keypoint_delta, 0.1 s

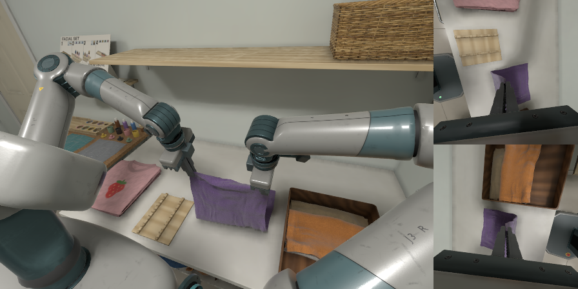R 120 471 453, 13 94 31, -35 34 -87, 5. L -118 462 543, 13 94 31, 35 -34 87, 3. Base. Camera 1533, -4 54 84, 100 7 0

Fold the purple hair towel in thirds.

R496532489486512469489504475 L496532489487513467489505474 B500500500
